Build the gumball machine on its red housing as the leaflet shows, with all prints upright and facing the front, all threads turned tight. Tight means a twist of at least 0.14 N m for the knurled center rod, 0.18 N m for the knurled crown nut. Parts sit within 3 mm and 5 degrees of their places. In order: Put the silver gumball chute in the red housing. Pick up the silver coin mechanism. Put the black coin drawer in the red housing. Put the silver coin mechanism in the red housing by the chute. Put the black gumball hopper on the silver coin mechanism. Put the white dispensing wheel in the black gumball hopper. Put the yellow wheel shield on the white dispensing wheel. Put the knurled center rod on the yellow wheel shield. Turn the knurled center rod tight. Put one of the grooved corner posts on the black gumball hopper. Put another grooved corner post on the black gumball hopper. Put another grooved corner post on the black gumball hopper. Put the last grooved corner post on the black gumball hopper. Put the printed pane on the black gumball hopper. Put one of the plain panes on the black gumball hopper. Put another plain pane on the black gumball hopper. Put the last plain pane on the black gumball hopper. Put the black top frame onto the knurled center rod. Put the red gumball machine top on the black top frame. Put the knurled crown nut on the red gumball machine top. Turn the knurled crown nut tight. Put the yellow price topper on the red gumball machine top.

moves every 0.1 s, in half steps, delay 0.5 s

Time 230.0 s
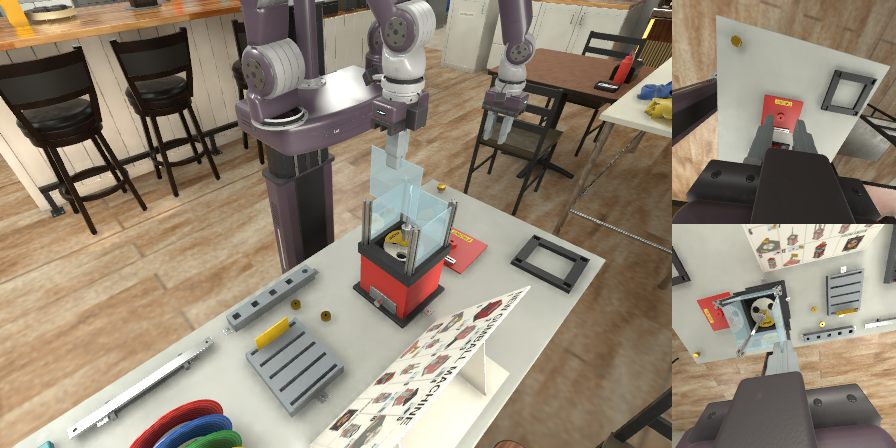C539 R523583398500600500425500434002e483479431 L605612478500600500571500430030e575493491

R496498501
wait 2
R497510503500498500500
R497520503
R498522501
R498520501
R498516501
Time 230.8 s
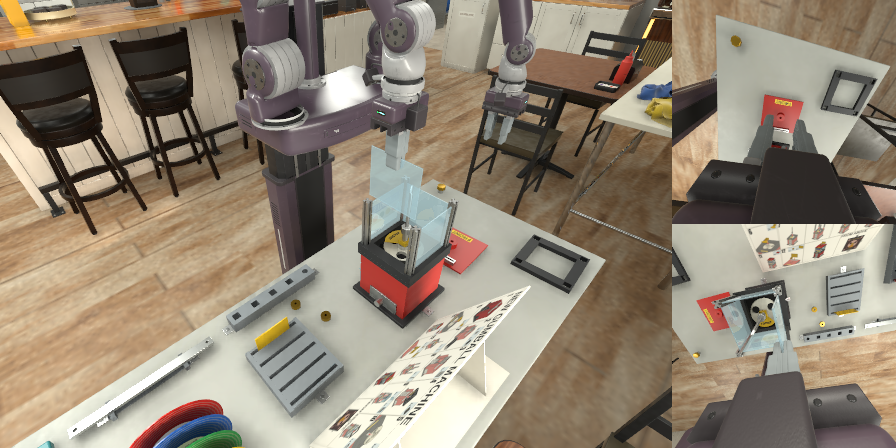C539 R523583398500600500425500434002e483479431 L605612478500600500571500430030e575493491

R497514503
hold
hold
hold
R498522501
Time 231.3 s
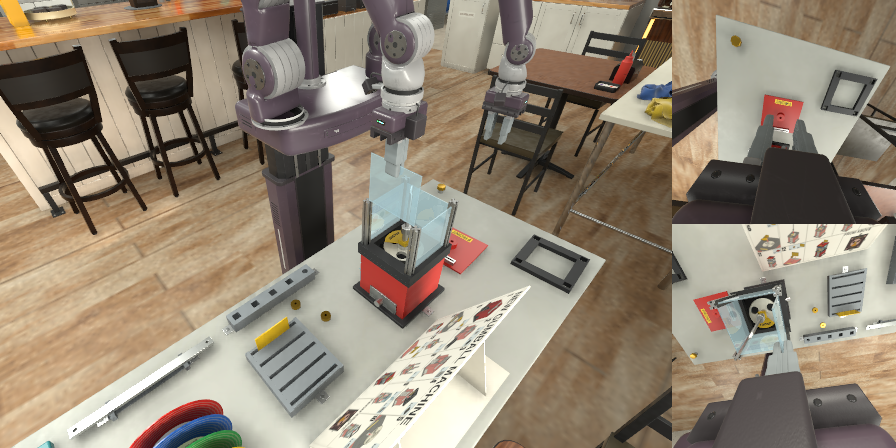C539 R523588398500600500425500433002e486481429 L605612478500600500571500430030e575493491

R498544501
R498558501
R498558501
R498558501
R496558501
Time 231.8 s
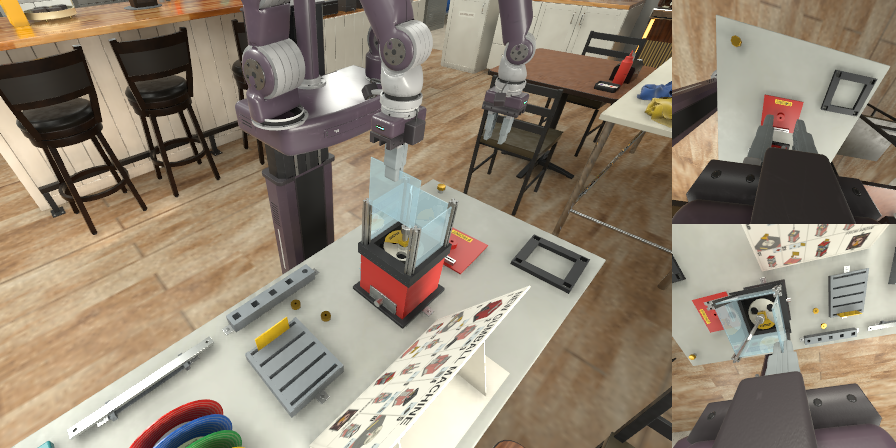C539 R523590399500600500425500433002e486481428 L605612478500600500571500430030e575493491

R496560501
R498558501
R498548501
R496536501
R496526501
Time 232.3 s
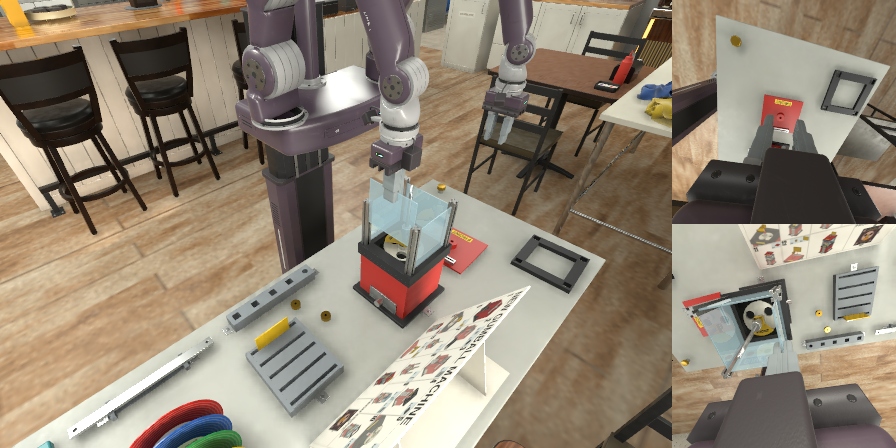C539 R523604399500600500425500433002e494488422 L605612478500600500571500430030e575493491

R498520501
R498512501
hold
hold
R498502501500500500515
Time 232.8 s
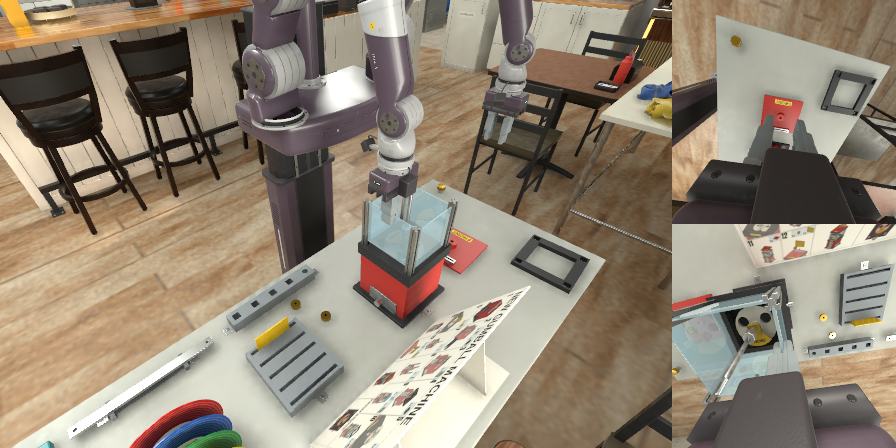C539 R523619399500600500425500433002e502497416 L605612478500600500571500430030e575493491

hold
hold
hold
hold
hold
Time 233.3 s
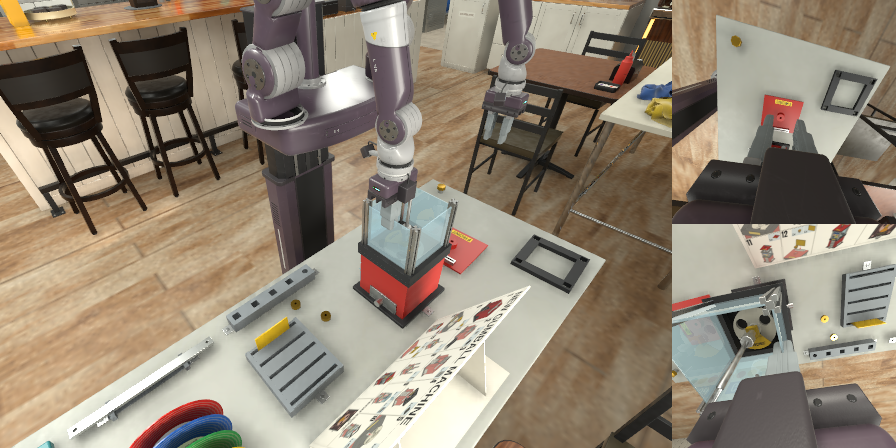C539 R523620399500600500425500433002e503499415 L605612478500600500571500430030e575493491

R498472501 L509518490500500500503
R496446500 L521542475500500500505
R481430490 L533568462
R460430479 L542584452499502498504
R429454464 L547592448
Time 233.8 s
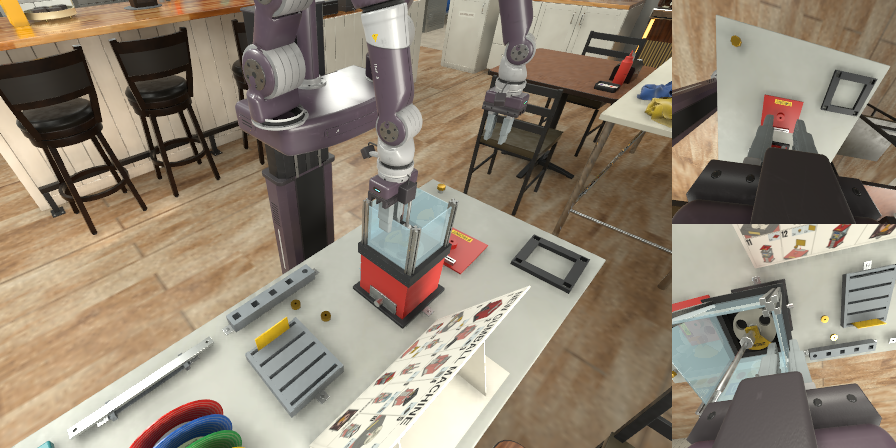C539 R523621399500600500425500433017e503499415 L605612478500600500571500430030e575493491

R403482451500502500500 L548594446499502498504
R390500445 L547596444
R385504444 L549596443499500496503
R387504444 L550596445
R387504444 L552596444497500497504
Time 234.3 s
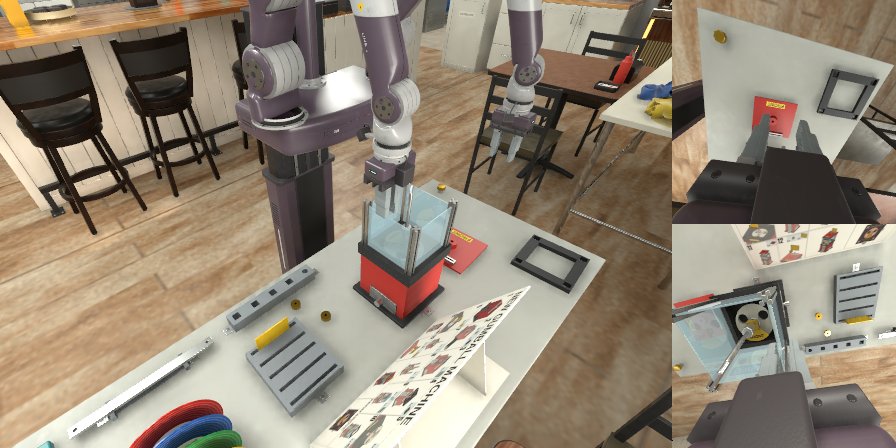C539 R517607396501600499425500433017e491488419 L613627470499600501571501429039e587510482

R390504445 L550596445
R398502448 L547592448
R416502459500502504500 L540584458499502496500
R438500472 L531572467
R465500487 L518560480
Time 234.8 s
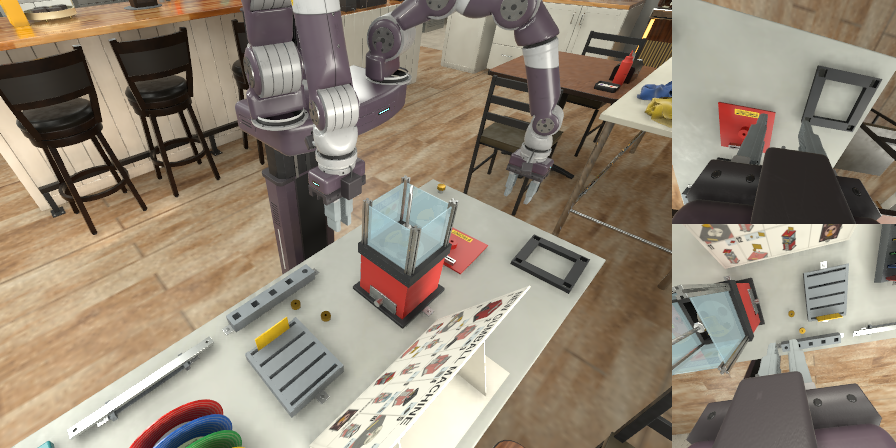C539 R493607383502600500425501434017e479488412 L625650457499600501571502429046e595532473

R486498497 L508548493
L504526499
L500510500
L500500500
R498500501
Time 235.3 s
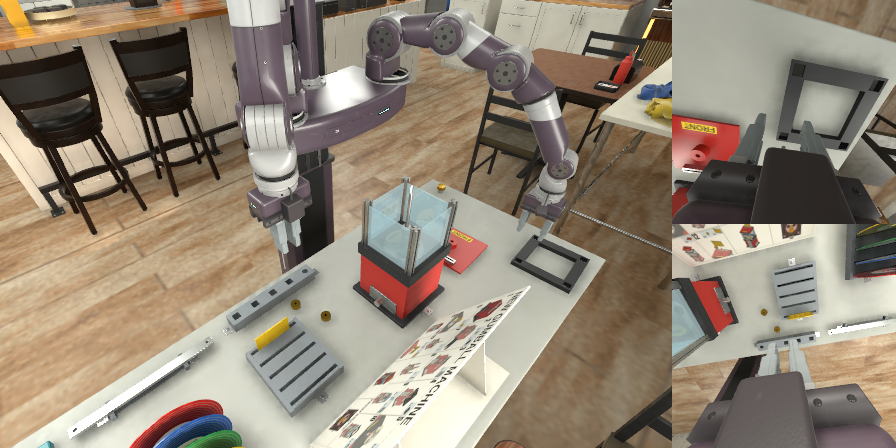C539 R469608371501600500424501435017e466490405 L637674444499600501570501429050e597568469

hold
hold
hold
hold
hold
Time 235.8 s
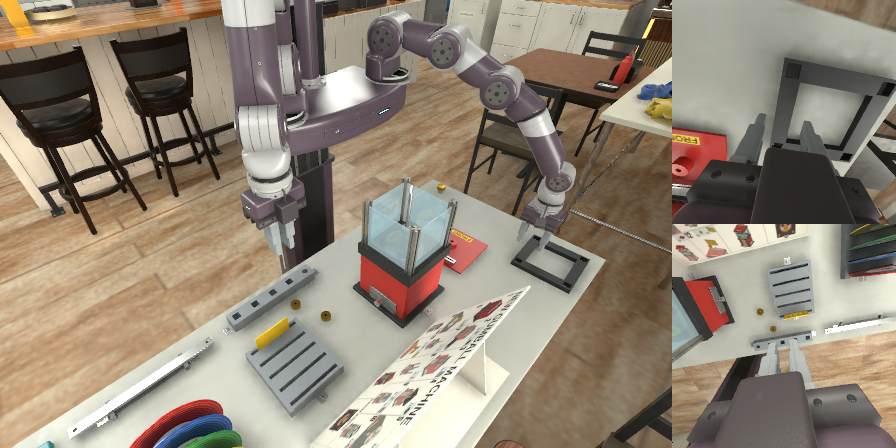C539 R469608370500600500424500435017e466490405 L637680444500600501570500429050e596572469

R501498502 L499498503
hold
L501498502
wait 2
L500518504499500503500
L501536508
L500544506
L501536502
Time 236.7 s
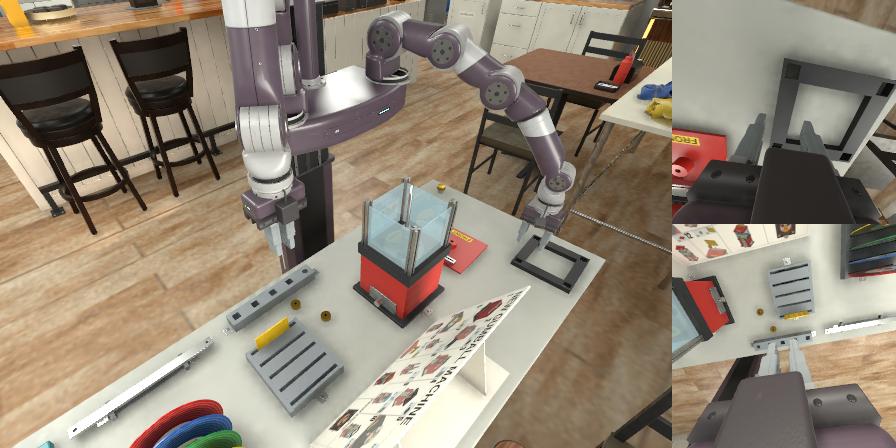C539 R469608370500600500424500435017e466490405 L638680444500600500570500429050e596572469

L499522503
hold
hold
L498498501500500500460
L498498501500500500460
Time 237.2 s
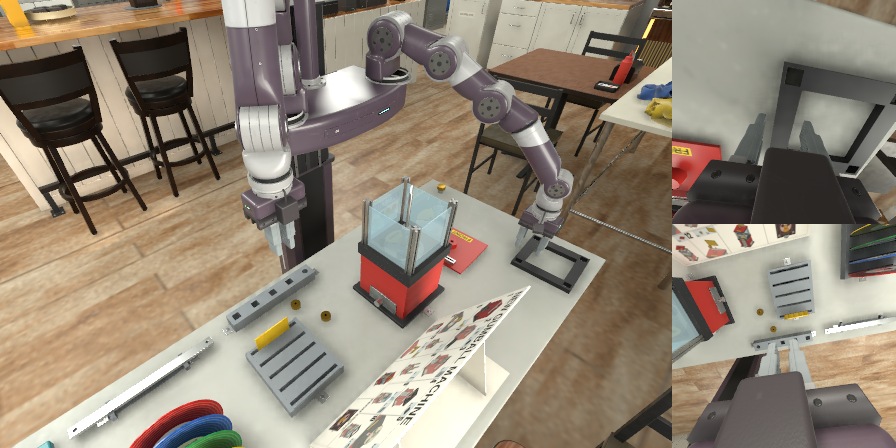C539 R469608370500600500424500435017e466490405 L638687445499600500570501429050e594585472

L498498501500500500460
hold
hold
L499498503
hold
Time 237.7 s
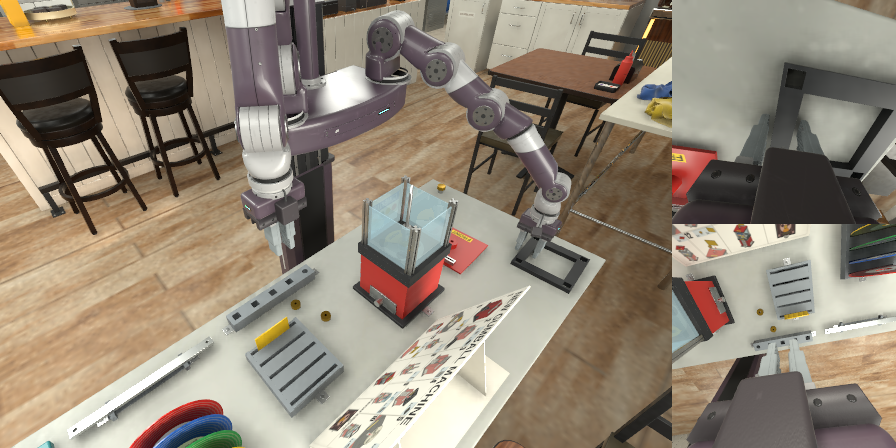C539 R469608370500600500424500435017e466490405 L638689445499600500570501429028e593587473

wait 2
L499470503
L499440503
L502404499
L498384501
R497498503 L500368500
L498366501
L498366501
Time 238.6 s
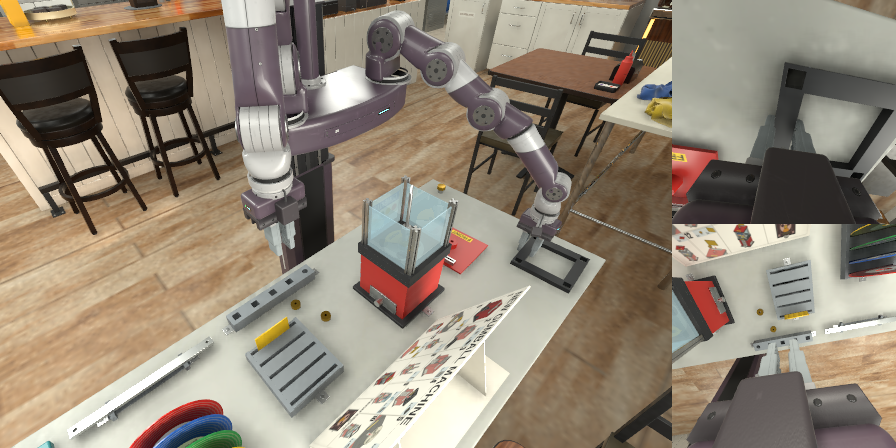C539 R469608370500600500424500435017e466490405 L638687445499600501570501429026e594584472

L496368500503502501500
L481372494500510500500
L459382492500520500500
L431398485500534500500
L407416479501546502500
